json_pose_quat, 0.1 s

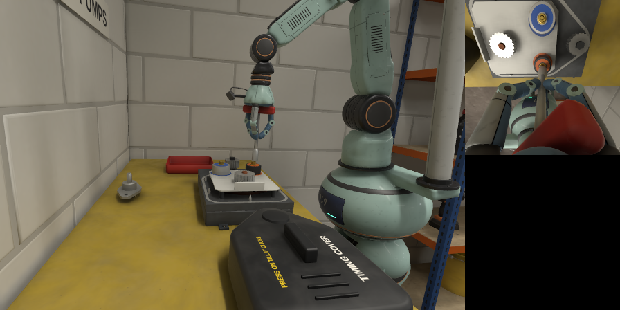R 329 -40 1059, 1 0 -100, -50 -86 0, 6, tips 0 -11 146, 8 5 145, -10 6 145. Base. Camera 555 743 1161, -19 -96 -21, -98 18 5
{"arm": {"position": [0.329, -0.040, 1.059], "rotation": [0.002, -0.965, 0.261, -0.003], "gripper": 0.006, "thumb": [0.000, -0.011, 0.146], "index": [0.008, 0.005, 0.145], "middle": [-0.010, 0.006, 0.145]}, "base": [0.000, 0.000, 0.000]}

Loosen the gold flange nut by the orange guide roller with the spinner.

{"arm": {"position": [0.331, -0.040, 1.059], "rotation": [0.002, -0.966, 0.260, -0.003], "gripper": 0.005, "thumb": [0.000, 0.006, 0.136], "index": [-0.011, -0.007, 0.131], "middle": [0.010, -0.008, 0.130]}}
